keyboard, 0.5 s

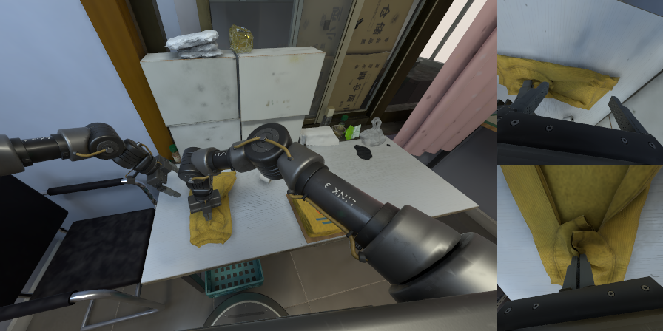R -162 620 320, -2 99 -14, 93 7 35, 3. L -292 533 428, 39 90 18, -23 -9 97, 110. Base. Camera 649, 0 71 70, 100 0 0

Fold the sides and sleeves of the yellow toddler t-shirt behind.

R> a3 r1 z21
